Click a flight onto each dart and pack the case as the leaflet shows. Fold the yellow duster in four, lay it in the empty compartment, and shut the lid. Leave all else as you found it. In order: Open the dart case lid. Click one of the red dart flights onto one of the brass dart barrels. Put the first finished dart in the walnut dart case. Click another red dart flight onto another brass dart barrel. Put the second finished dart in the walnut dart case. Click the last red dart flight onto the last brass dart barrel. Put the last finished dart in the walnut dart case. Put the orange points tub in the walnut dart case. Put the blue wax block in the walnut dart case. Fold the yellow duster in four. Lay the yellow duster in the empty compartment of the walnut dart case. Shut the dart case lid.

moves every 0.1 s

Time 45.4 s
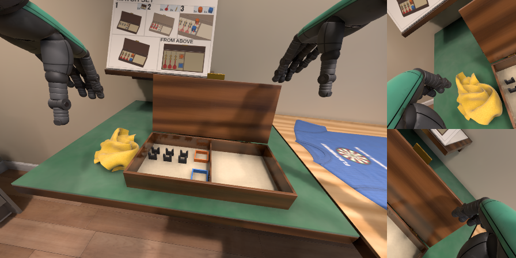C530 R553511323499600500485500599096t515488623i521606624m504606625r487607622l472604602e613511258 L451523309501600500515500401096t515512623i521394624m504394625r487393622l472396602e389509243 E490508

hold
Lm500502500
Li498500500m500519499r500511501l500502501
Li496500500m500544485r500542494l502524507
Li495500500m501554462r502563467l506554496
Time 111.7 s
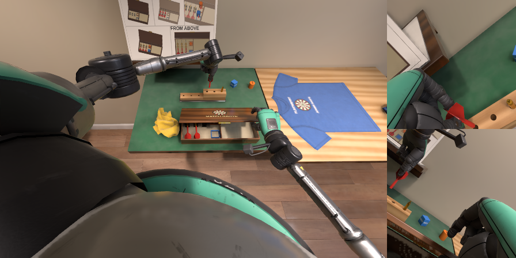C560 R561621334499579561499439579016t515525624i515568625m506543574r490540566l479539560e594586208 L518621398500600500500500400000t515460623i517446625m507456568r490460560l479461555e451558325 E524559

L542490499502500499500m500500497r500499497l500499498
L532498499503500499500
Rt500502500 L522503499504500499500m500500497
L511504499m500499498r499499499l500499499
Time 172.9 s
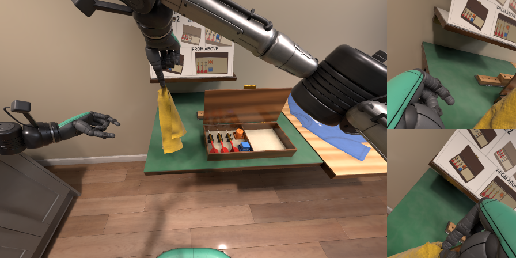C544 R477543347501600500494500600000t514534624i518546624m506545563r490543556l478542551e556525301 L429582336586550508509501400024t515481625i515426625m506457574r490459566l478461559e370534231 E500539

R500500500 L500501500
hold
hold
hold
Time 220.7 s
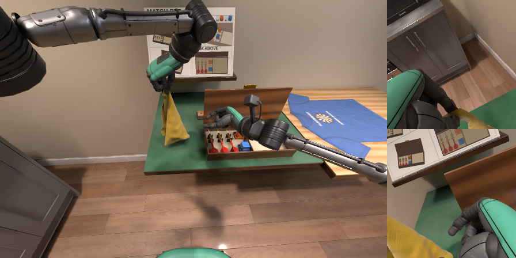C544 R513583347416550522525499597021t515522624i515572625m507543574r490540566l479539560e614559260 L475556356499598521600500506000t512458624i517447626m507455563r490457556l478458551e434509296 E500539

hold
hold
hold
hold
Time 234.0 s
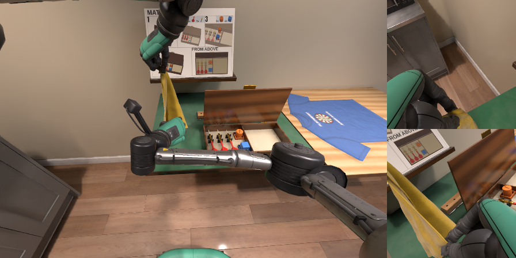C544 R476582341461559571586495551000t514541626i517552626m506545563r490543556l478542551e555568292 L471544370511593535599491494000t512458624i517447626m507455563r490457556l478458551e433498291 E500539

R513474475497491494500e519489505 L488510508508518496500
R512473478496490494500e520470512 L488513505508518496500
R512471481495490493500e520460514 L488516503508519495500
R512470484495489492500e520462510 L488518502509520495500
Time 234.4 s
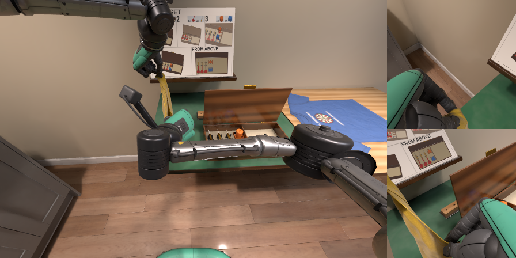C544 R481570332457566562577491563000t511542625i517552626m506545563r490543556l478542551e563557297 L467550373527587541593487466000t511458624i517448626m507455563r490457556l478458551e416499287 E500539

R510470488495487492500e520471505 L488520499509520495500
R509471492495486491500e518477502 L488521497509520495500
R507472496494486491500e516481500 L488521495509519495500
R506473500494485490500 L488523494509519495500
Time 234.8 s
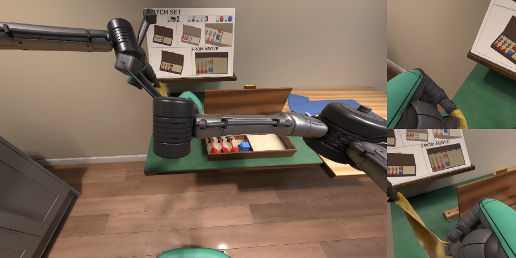C544 R485559329456576547562488577000t510544625i517553626m506545563r490543556l478542551e571546298 L464559371546579540578487438000t511459624i517449625m507455563r490457556l478458551e399506279 E500539

R504474504494484490500 L488525492508518495500
R502476508494484491500 L488525490507517496500
R500478512494484491500 L489526489507516496500
R500480516495484491500 L490526488507515496500e479521480
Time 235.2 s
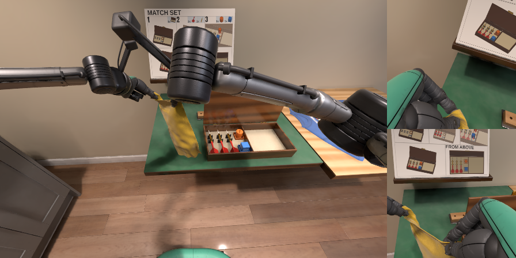C544 R486550331458586529541489591000t510545624i517553626m506545563r490543556l478542551e576540298 L461568365561571534558490419000t512459624i517450625m507455563r490457556l478458551e386516271 E500539

R498482519495485491500 L490525487506514497500e482517480
R496483521495485491500 L491524486506513498500
R495486522495486492500 L493523485505511498500
R494489522495487493500 L493521485504510498500
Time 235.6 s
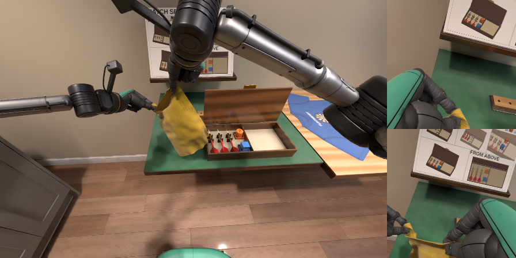C544 R484545339466593513519493598000t509545624i517553626m506545563r490543556l478542551e575535298 L460576358571565527540495408000t513459624i517450625m507455563r490457556l478458551e379523262 E500539

R494491522496488493500 L494520487504509498500
R494493521497489494500e491489502 L495517489504507499500
R495495518497491495500t508522491 L496515491502506500500
R496495515498493496500 L496512492501505500500
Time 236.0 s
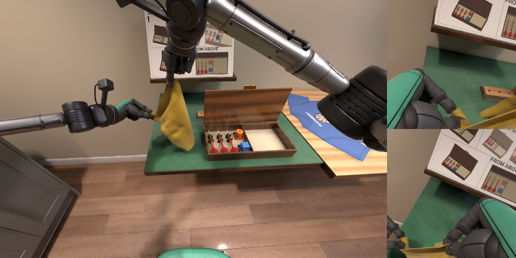C544 R482545347474597502502499600000t509545624i517552626m506545563r490543556l478542551e570532299 L459581353575562522528499404000t512459624i518450625m507455563r490457556l478458551e376527258 E500539

R498496510499496498500 L497509496
L499503499501501500500
hold
hold
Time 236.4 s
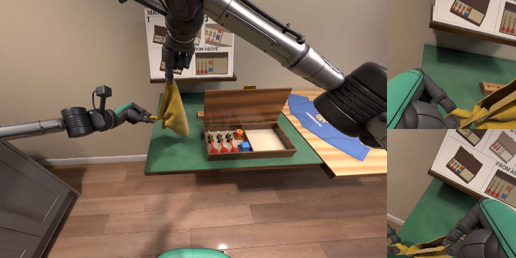C544 R481544349476597500498500600000t508545624i517551626m506545563r490543556l478542551e568531300 L458583351576562521526500403000t512459624i517450625m507455563r490457556l478458551e376528257 E500539

L500499500
hold
hold
L500499501
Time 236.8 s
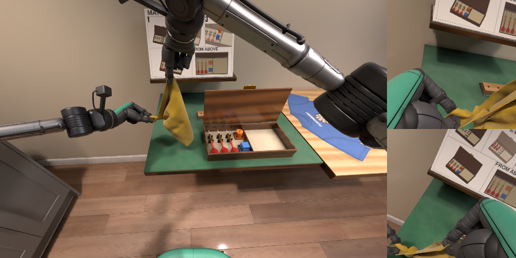C544 R481544349476597500498499600000t508545624i517551626m506545563r490543556l478542551e568531300 L458583351576562521526500403000t512459624i517450625m507455563r490457556l478458551e376528257 E500539

hold
hold
hold
hold
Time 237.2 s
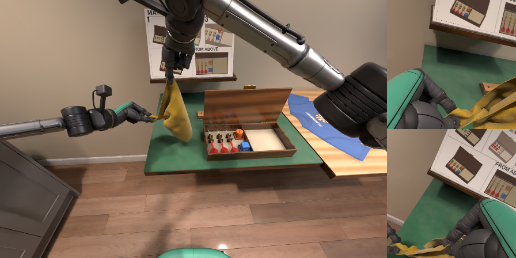C544 R481544349476597500498499600000t508545624i517551626m506545563r490543556l478542551e568531300 L458583352576562521526500403000t512459624i517450625m507455563r490457556l478458551e376528257 E500539

hold
hold
hold
hold
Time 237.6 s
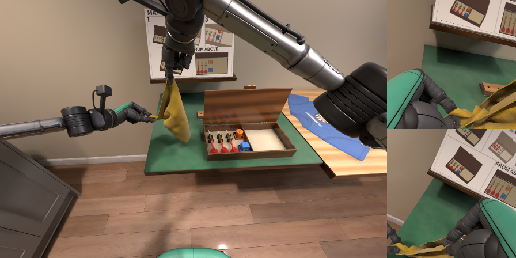C544 R481544349476597500498499600000t508545624i517551626m506545563r490543556l478542551e568531300 L458583352576562521526500403000t512459624i517450625m507455563r490457556l478458551e376528257 E500539

hold
hold
hold
hold
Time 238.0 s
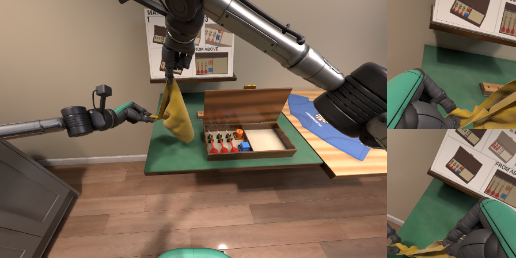C544 R481544349476597500498499600000t508545624i517551626m506545563r490543556l478542551e568531300 L458583352576562521526500403000t512459624i517450625m507455563r490457556l478458551e376528257 E500539

hold
hold
hold
hold
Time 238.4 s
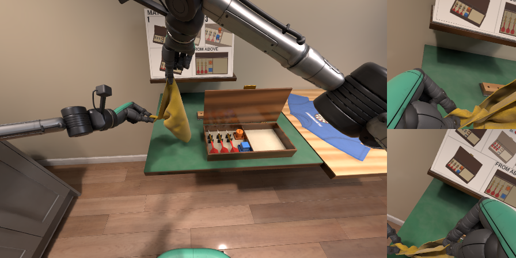C544 R481544349476597500498499600000t508545624i517551626m506545563r490543556l478542551e568531300 L458583352576562521526500403000t512459624i517450625m507455563r490457556l478458551e376528257 E500539

hold
hold
L499499499t505481492i503517492l500500501
Lt503495497i500503497m500501504r500500503l500500503
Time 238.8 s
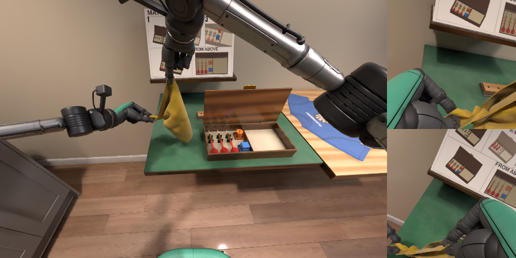C544 R481544349476597500498499600000t508545624i517551626m506545563r490543556l478542551e568531300 L458583352576562521526500403000t512459624i517450625m507455563r490457556l478458551e376528257 E500539

R500499500 L499499499t503512500i499486500m500501506r500503505l501502507
L497499499t503520501i498479501m500501506r500502508l501502505
L492500495500500498500t503521501i498478501m500500504
L487500491501500496500t501511500i499489500r500500504l500500502
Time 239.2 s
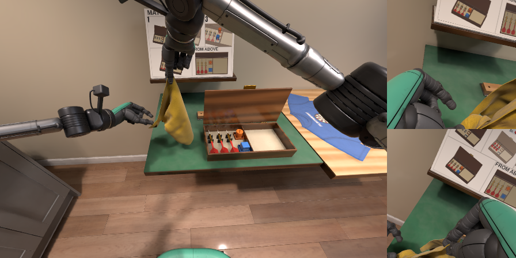C544 R481544349476597500498500600000t508545624i517551626m506545563r490543556l478542551e568531300 L456583351577561521526500403018t515476625i515430626m507456570r490459564l479460557e375528255 E500539

L485500489502500495500t500503500i500497500m500500502r500500502e492512478
L484501489501500495500i500501500m500500504l500500502e492512477
L483502489501500496500e494509479
L485500491501500496500e495506481
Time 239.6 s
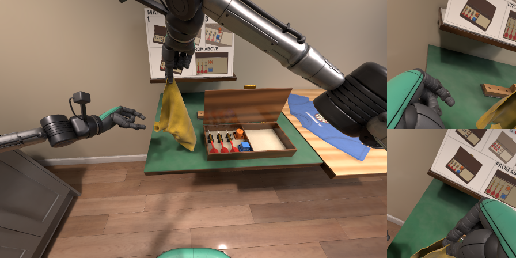C544 R481544349476597500498500600000t508545624i517551626m506545563r490543556l478542551e568531300 L450583346580555522526500404022t515479625i515427625m507456573r490459566l478460559e372533245 E500539

L491500494501500497500l501501501
R500500500
hold
hold
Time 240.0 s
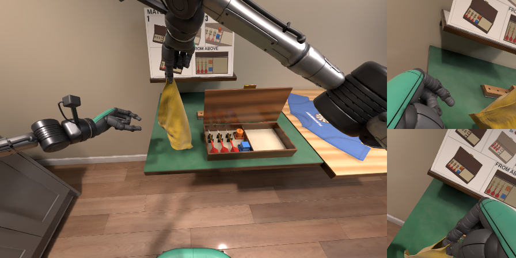C544 R481543349476597500498499600000t508545624i517551626m506545563r490543556l478542551e568531300 L447583345582553523527501404022t515479625i515427625m507456574r490460566l479461560e371534242 E500539

hold
hold
L500501499
hold
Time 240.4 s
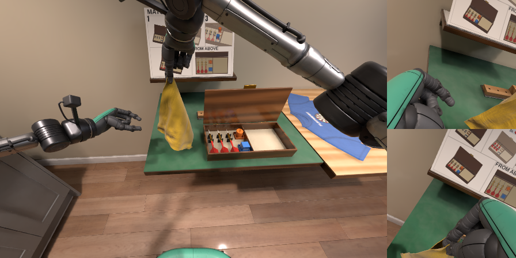C544 R481543349476597500498499600000t508545624i517551626m506545563r490543556l478542551e568531300 L447583345582553523526500404022t515479625i515427625m507456574r490460566l479461560e371534242 E500539

hold
hold
hold
hold
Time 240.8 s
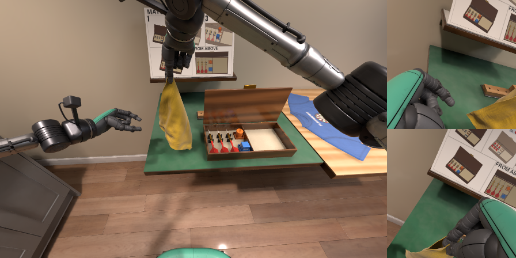C544 R481543349476597500498500600000t508545624i517551626m506545563r490543556l478542551e568531300 L447583344582553523526500404022t515479625i515427625m507456574r490460566l479461560e371534242 E500539

hold
hold
hold
hold
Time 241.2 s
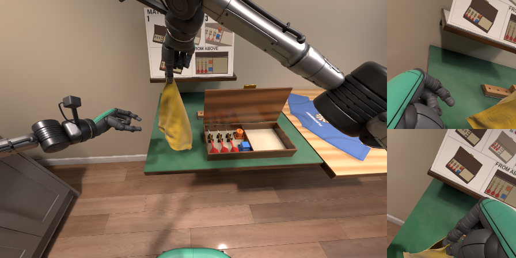C544 R481543349476597500498499600000t508545624i517551626m506545563r490543556l478542551e568531300 L447583344582553523527500404022t515479625i515427625m507456574r490460566l479461560e371534242 E500539

hold
hold
hold
hold
hold
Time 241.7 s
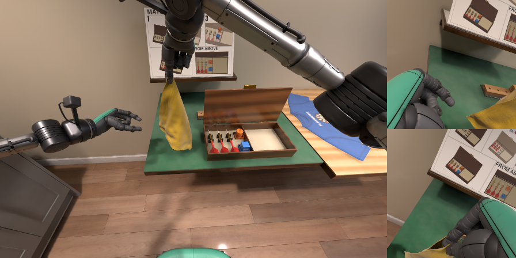C544 R481543349476597500498499600000t508545624i517551626m506545563r490543556l478542551e568531300 L447583344582553523527500404022t515479625i515427625m507456574r490460566l479461560e371534242 E500539

hold
hold
hold
hold
hold
